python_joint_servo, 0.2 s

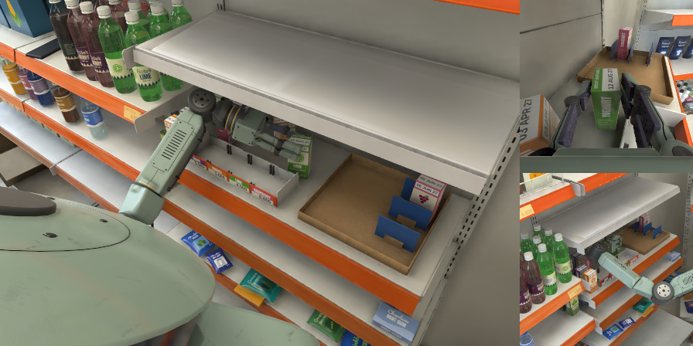R joints -46 77 59 73 44 85 63, 800 -74 853, -8 -95 -29, -100 9 0, 45. Torso joints 431. Base. Camera 70 -172 1417, 72 19 -67, 22 -97 -4
arm.servo_j([-0.805, 1.349, 1.034, 1.275, 0.765, 1.489, 1.098])
arm.gripper.move(0.045)
torso.move(0.431)
base.move(0.000, 0.000, 0.000)

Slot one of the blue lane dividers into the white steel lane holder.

arm.servo_j([-0.811, 1.364, 1.021, 1.246, 0.753, 1.520, 1.103])
